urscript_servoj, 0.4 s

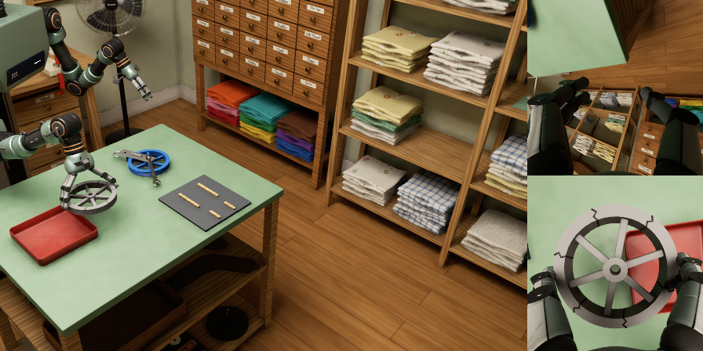R joints 32 23 89 11 -101 118, 612 -427 114, 32 -21 -93, -54 -84 0, 126, tips 0 -87 138, 12 85 140, -12 86 139. L joints 3 15 136 13 -105 -40, 475 270 137, 55 1 -84, -54 77 -34, 73, tips 0 45 146, 12 -44 146, -12 -45 146. Torso joints 660. Base. Camera 1434 -1553 1087, -19 81 -56, 97 25 4
servoj([0.5540, 0.4062, 1.5542, 0.1920, -1.7704, 2.0620]) # right
rq_move(0) # right
set_thumb([0.000, -0.087, 0.138]) # right
set_index([0.012, 0.085, 0.140]) # right
set_middle([-0.012, 0.086, 0.139]) # right
servoj([0.0491, 0.2661, 2.3820, 0.2222, -1.8270, -0.6901]) # left
rq_move(108) # left
set_thumb([0.000, 0.045, 0.146]) # left
set_index([0.012, -0.044, 0.146]) # left
set_middle([-0.012, -0.045, 0.146]) # left
set_torso([0.660])
set_base([0.000, 0.000, 0.0000])

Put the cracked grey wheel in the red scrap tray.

servoj([0.3883, 0.6663, 1.6428, 0.3564, -1.7902, 2.4716]) # right
set_thumb([0.000, -0.072, 0.145]) # right
set_index([0.012, 0.072, 0.145]) # right
set_middle([-0.012, 0.076, 0.144]) # right
servoj([0.0491, 0.2654, 2.3814, 0.2211, -1.8265, -0.6909]) # left
rq_move(107) # left
set_thumb([0.000, 0.046, 0.146]) # left
set_index([0.012, -0.045, 0.146]) # left
set_middle([-0.012, -0.044, 0.146]) # left
set_base([0.000, 0.000, 0.0001])
